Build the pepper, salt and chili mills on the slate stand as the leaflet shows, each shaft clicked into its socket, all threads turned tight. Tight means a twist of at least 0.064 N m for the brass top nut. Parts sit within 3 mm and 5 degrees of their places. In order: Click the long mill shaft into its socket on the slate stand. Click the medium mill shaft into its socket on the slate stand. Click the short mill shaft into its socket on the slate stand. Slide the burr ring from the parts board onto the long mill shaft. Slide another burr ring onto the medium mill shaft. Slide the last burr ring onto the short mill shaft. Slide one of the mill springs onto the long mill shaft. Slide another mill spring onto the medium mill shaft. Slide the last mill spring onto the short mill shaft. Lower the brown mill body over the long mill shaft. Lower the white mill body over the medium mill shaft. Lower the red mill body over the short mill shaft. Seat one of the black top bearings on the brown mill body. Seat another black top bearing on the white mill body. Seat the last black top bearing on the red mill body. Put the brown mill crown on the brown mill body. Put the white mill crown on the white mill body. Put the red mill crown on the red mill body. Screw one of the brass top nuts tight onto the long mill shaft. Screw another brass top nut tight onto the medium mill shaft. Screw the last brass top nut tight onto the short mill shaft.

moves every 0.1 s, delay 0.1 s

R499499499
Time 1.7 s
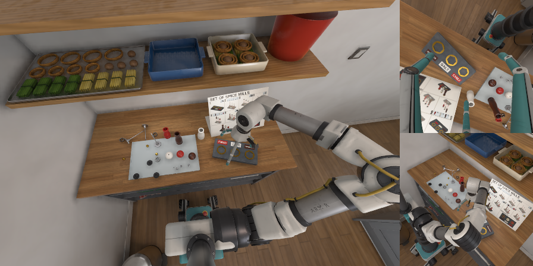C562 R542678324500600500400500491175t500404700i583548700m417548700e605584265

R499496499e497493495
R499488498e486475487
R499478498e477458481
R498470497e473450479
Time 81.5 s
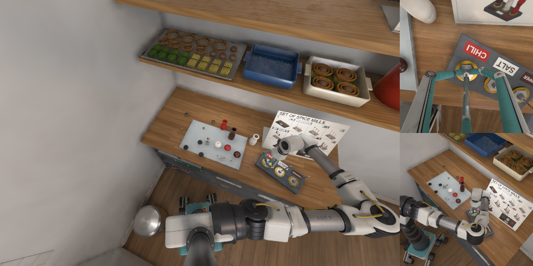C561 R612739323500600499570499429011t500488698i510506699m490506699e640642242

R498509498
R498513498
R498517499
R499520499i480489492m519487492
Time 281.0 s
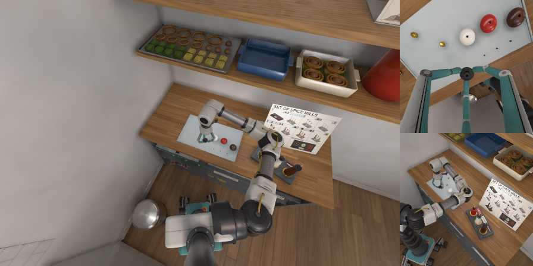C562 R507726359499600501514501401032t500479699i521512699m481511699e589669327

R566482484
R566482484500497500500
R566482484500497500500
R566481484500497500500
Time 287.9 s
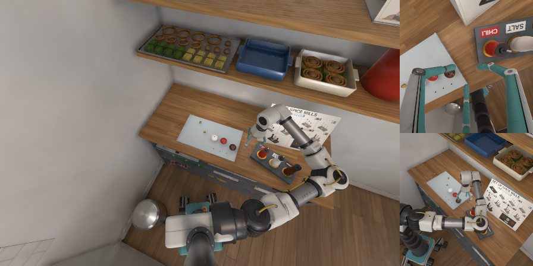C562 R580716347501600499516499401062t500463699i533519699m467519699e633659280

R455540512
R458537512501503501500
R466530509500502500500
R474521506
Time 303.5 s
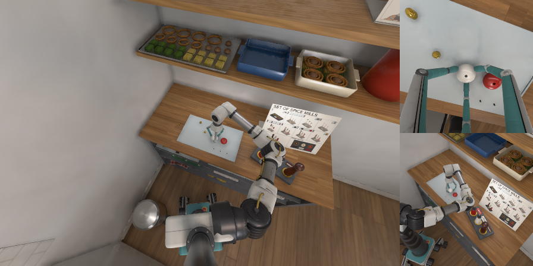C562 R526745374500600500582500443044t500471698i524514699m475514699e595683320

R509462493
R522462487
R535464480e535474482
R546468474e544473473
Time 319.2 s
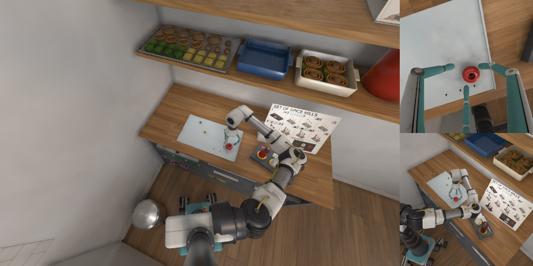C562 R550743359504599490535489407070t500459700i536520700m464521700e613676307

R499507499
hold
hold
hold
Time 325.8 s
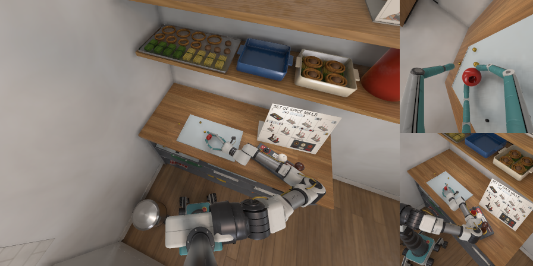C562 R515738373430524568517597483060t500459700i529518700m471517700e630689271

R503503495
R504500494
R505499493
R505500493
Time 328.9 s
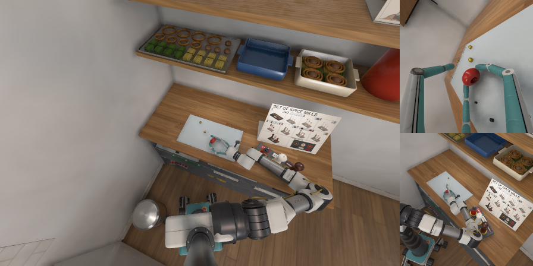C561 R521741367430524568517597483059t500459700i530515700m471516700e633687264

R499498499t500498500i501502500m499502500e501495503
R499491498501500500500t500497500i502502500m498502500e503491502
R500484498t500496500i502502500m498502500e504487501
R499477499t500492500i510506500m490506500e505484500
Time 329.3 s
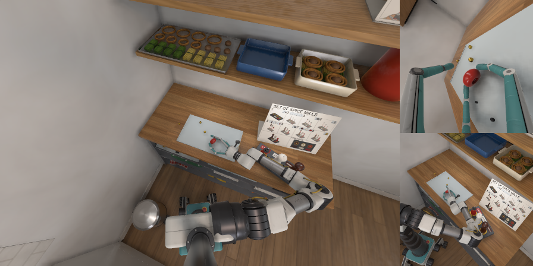C561 R521740367430524568517597482063t500457700i531517700m469518700e633686265

R498474500i510506500m490506500e505483501
R496475501t500498500i507505500e504485502
R496479501t500502500e504487502
R497486500e502491501
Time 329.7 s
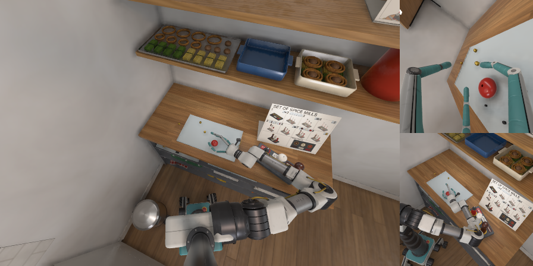C562 R521732368430524568517597483084t500450700i541523700m459524700e635682265

hold
hold
R498499498
hold
hold
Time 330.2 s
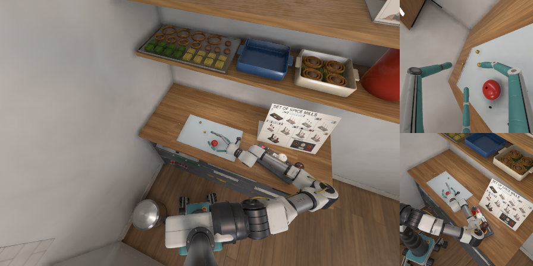C562 R521730368430524568517597483083t500452700i541524700m458524700e635680265

hold
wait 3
R499497499495504495500t500506500i496497500m504498500
R500495499489508489500t500510500e501499499
R499493499482512483500t500505500i496498500m504498500
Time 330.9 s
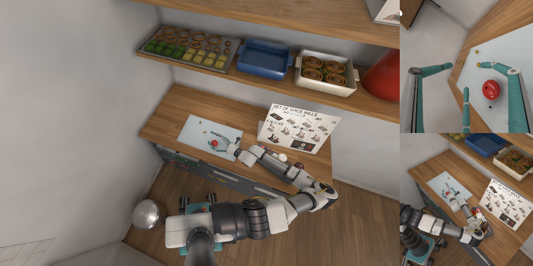C562 R521730368432527569519596480078t500456700i539522700m460523700e635681265

R499493498477516480500t500504500i495498500m504497500e492506522
R499494499473518479500i495498500m505497500e481517539
R499495498470520479500i498499499m502499499
R499497498467520480500i499499500m501499500
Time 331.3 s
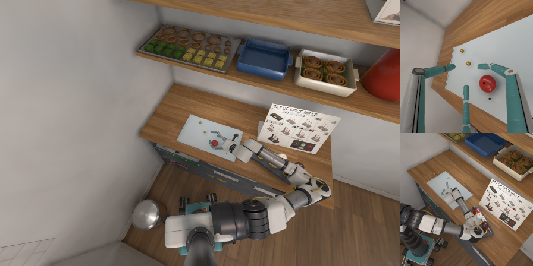C561 R522730368454558567532581452065t500461700i534520700m466520700e632684271

R498498498465520481500m501499500
R498499498463520483500
R497501498462520484500m501500500
R498503498463519487500e448491561
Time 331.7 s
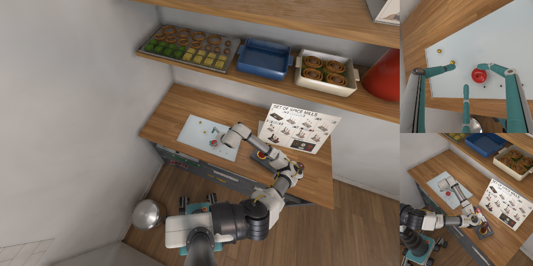C562 R524732366482588544530548417064t500462700i533519700m467519700e616694295

R499505498465518489500e460476551
R501505498471516492500e475470536
R501505497477512495500e485475524
R501503498486508498500e493485512
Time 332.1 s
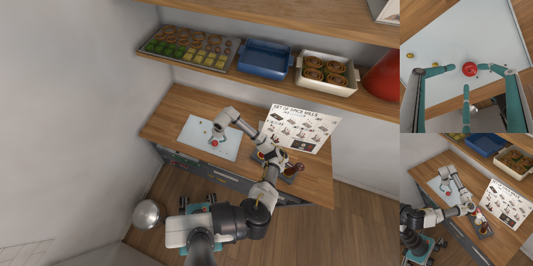C562 R525734363499600509515509401064t500462700i533519700m467519700e601689313

R500502498
hold
hold
hold
hold
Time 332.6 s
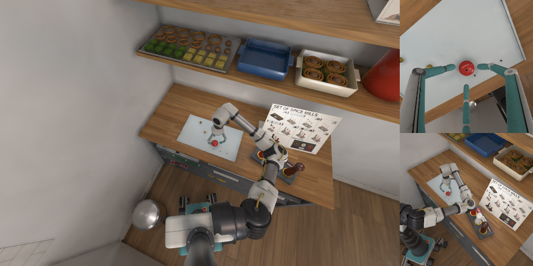C562 R525735362500600500510500400064t500462700i533519700m467519700e598685317

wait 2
R499511499t500501500i499499500m501500500e504498497
R499522499e506497496
R500528498i499500500e506500495
R500525498
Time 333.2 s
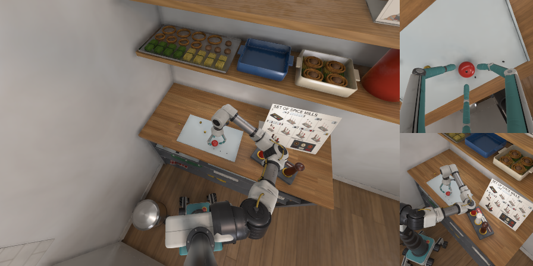C562 R525740363500600500510500400063t500462700i533519700m467519700e599685317

R499516498
R499507499
hold
hold
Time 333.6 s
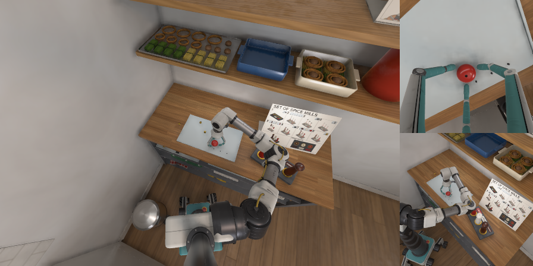C562 R525746362500600500510500400063t500462700i532519700m468519700e600686315

hold
R499499499t500505500i495497500m504497500
hold
Rt500505500i495497500m505497500
Rt500506500i495497500m505497500
Rt500506500i495497500m505497500
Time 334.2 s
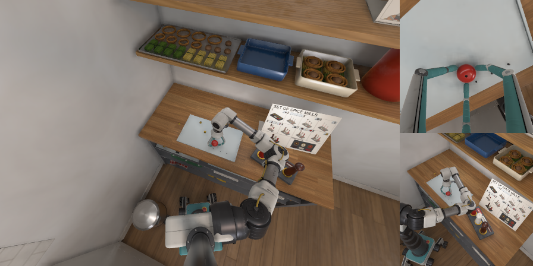C562 R525746362500600500510500400052t500467700i528516700m472516700e600686315

Rt500501500i499499500m501499500
Rt500505498i492495497m508495497
Rt500511496i485491495m515492495
Rt500515496i481489494m519490494
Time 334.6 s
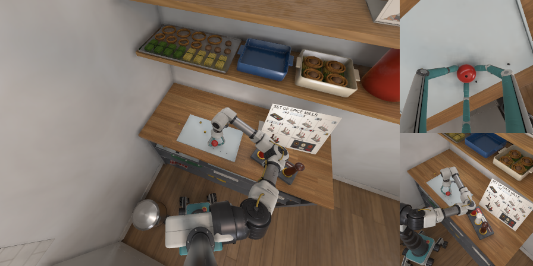C562 R525746362500600500510500400048t500470700i526515700m474515700e600686315

hold
hold
hold
R499487499
R500476499
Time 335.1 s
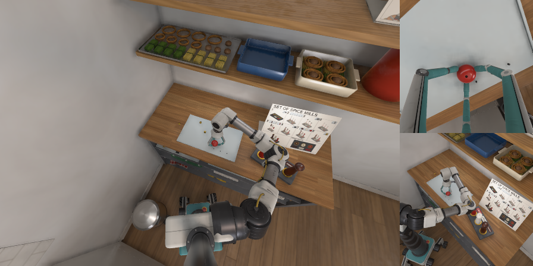C562 R525746362500600500510500400045t500471699i525515699m475515699e600686315

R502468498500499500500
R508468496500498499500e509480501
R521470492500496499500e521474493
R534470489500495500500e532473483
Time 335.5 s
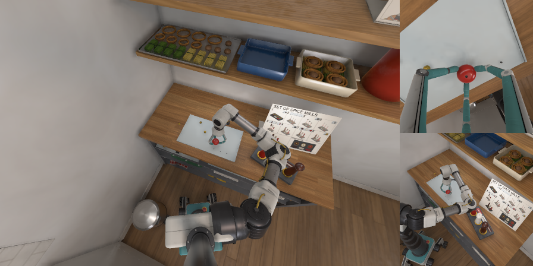C562 R527736362500600500511500401045t500471699i525515699m475515699e601682316

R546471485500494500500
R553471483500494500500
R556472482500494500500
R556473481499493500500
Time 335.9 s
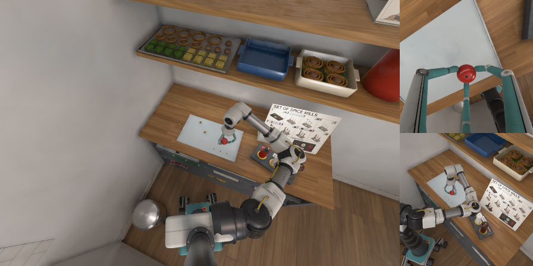C562 R543727357500600501518501402033t500476698i519511698m480512698e612674309

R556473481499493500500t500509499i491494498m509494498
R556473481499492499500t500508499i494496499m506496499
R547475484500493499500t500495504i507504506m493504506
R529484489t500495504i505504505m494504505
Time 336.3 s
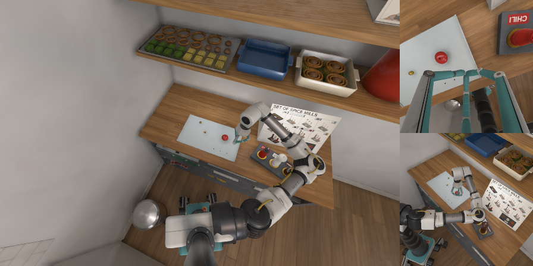C562 R562718351500600500526500404002t500490695i505502694m494503694e624668295

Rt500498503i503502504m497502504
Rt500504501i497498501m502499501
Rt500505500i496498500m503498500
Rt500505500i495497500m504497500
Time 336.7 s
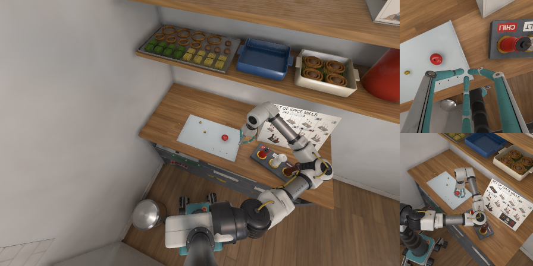C562 R567715350500600500529500404010t500487700i508505700m490506699e628665290

Rt500506500i495497500m504498500
Rt500505500i496497500m504498500
R496501502t500494500i507504500m495503500
R491506508t500487500i512507500m490506500
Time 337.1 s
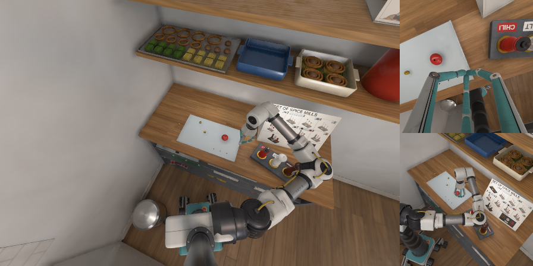C562 R567715350500600500529500404001t500493700i505503700m493504700e628665290

R483514517t500483500i516509500m485509500
R475521526t500483500i516509500m485509500
R469527533t500484500i516509500m485509500
R466529536t500488500i512507500m489506500
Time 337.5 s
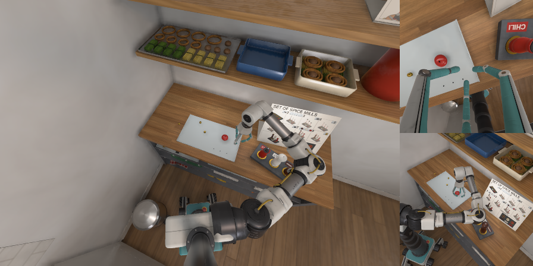C562 R561720356500600500529500404043t500471700i524514700m476514700e624668295

R466530536
R467528534
R471525530m499501500
R477519524
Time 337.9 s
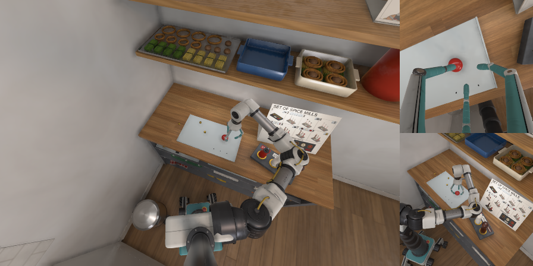C562 R550731368500600499529499404062t500462700i533519700m468518700e614673307

R484512515
R491506507
hold
hold
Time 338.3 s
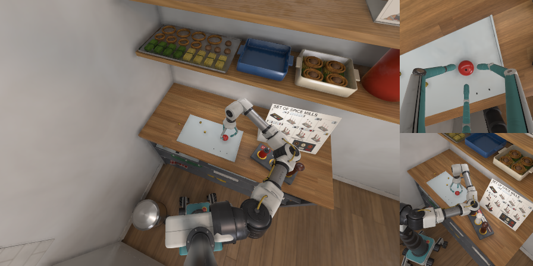C562 R546736374500600500529500404063t500462700i533519700m468519700e608676312

hold
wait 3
R500506500
R500514500
R500522500
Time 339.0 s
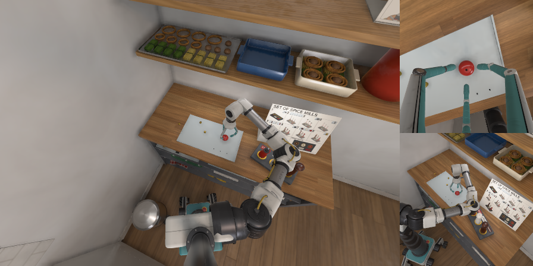C562 R546736374500600500529500404063t500462700i533519700m468519700e608676312

R499524499
R499521499
R499515499
R499508499
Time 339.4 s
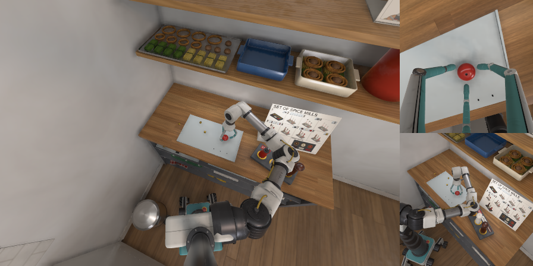C562 R546744374500600500529500404063t500462700i533519700m468519700e608679311

hold
hold
hold
Rt500503500i497498500m502498500
Rt500506500i495497500m504497500
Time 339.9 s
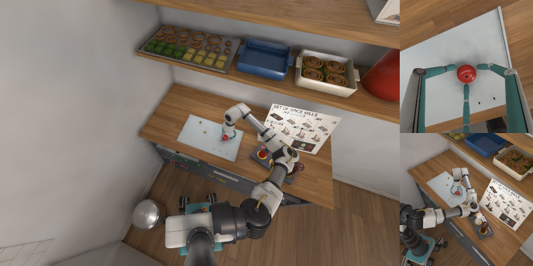C562 R546746374500600500529500404063t500462700i533519700m468519700e608680311

Rm504497500
Rt500506500i495497500m505498500
Rt500506500i495497500m505498500
Rt500506500i495497500m505498500
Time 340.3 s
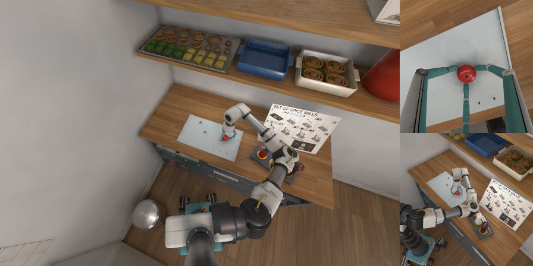C562 R546746374500600500529500404052t500468700i528516700m471516700e608680311

Rt500503499i495497499m503498499
Rt500508497i489493496m510493497
Rt500513496i482489494m517489495
Rt500515496i481489494m519489494
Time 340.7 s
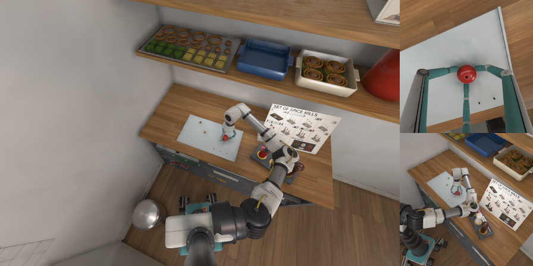C562 R546746374500600500529500404047t500471700i526515700m473515700e608680311

hold
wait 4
R499487499
R500476499
R502468497500499500500
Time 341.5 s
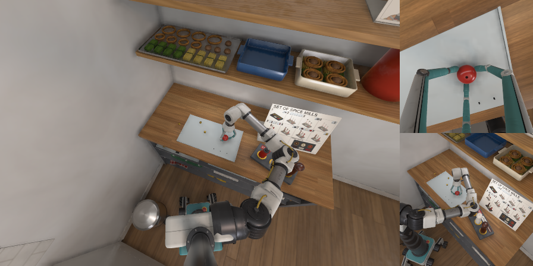C562 R546746374500600500529500404045t500472699i525515700m474515699e608680311

R506468493
R516468485500498500500
R527468477500498500500
R538468469500497500500
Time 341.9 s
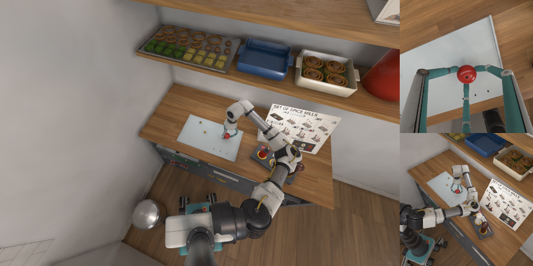C562 R548736372500600500530500405045t500472699i525515700m474515699e610676310

R543469465500496500500
R545470464499496500500
R545470463499496500500
R545469464499496500500
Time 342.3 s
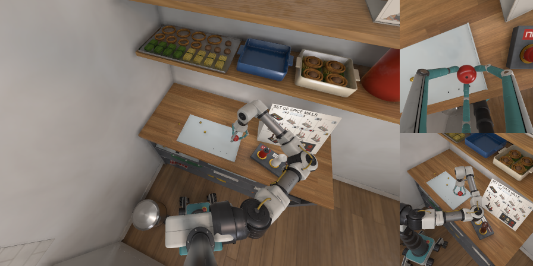C562 R562725362500600501534501406045t500472699i525515700m474515699e622670299

R545468465500495500500
R545466468500495500500
R547466471499495499500i482488494m519491494
R548466474499496499500
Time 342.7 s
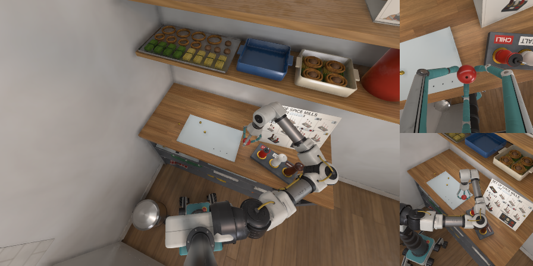C562 R577715351500600501539501408045t500472699i525515700m474515699e632663283

R550468476499496499500
R551474478500497500500
R550481480500497500500
R542491483
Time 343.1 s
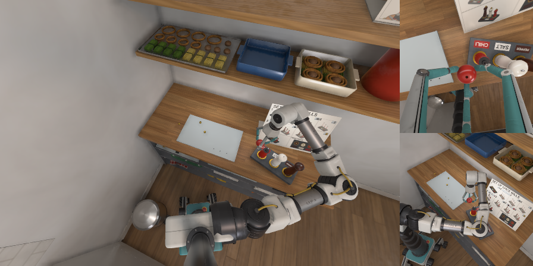C562 R592706343500600500543500410045t500472699i526514700m475516699e637656269

R531498487t500513497i481490494m517489495
R517503493499499499500
R507505497
R501505499
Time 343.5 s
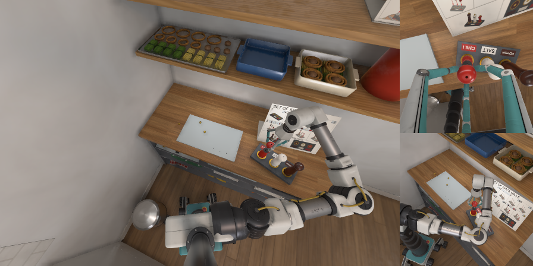C561 R606703338500600500545500411045t500472699i525515699m474515699e639652259

R499504499
R498502498
R498501498501500500500
R499501499
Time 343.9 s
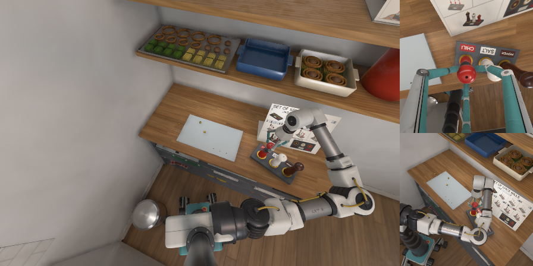C562 R607705338500600499545499411045t500472699i525515699m474515699e639652258

hold
R499500499
hold
hold
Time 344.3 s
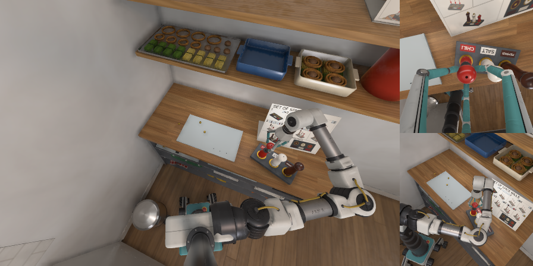C561 R607706338500600500545500411045t500472699i525515699m474515699e639652257

hold
R498504499m519491495
R497509499
R497515499
R498517499
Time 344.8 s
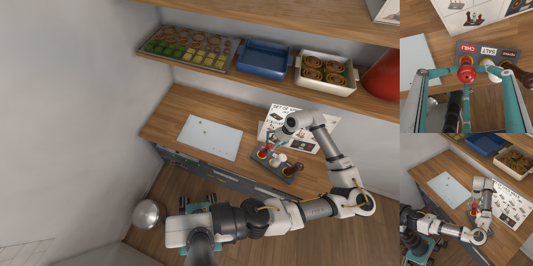C562 R606707338500600500545500411045t500472699i525515699m474515699e639652257

R499519499
R499520499
R499519499
R499515499
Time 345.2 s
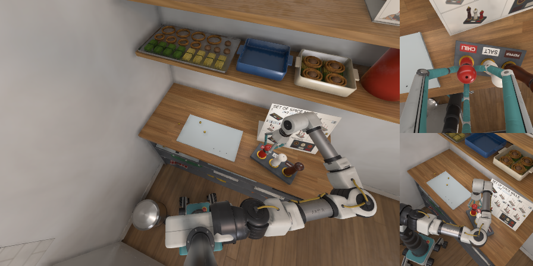C562 R606714338500600500545500411045t500472699i525515699m474515699e640652256

R499508499
hold
hold
hold
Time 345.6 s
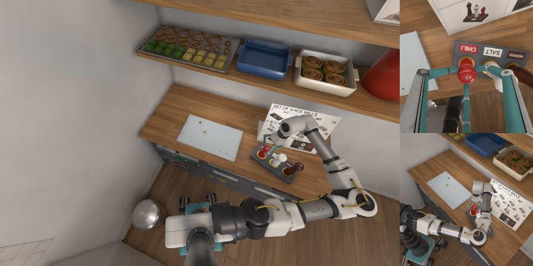C562 R606718338500600500545500411045t500472699i525515699m474515699e640652256

Rm518489494
hold
hold
R498498499500501500500t500507499i491494498m510495498
Rt500501500i500500501m500501500
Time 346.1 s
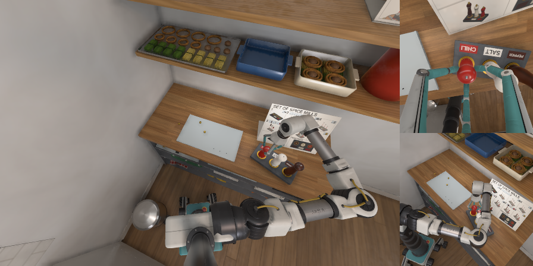C562 R606718338500600500545500411045t500472699i525515699m474515699e640652256

Rt500499500i501501500m499501500
R499497499500499500500t500498500i501501500m499501500
R499488499t500498500i501501499m499500500
R499478499t500498500i502501500m498501500
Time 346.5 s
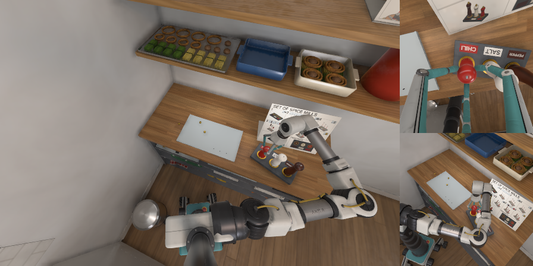C562 R606718338500600500545500410050t500470699i527516700m473517699e640652256

R497473500t500494500i504502500m496502500
R494475501i504502500
R486485505
R480495508
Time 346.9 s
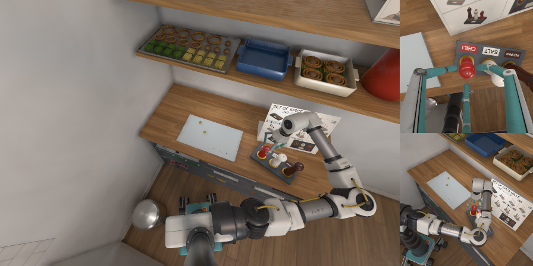C561 R606711338500600500545500411059t500464699i531518700m469518699e639652257

R476504510m499500500
R478507510
R484505506
hold
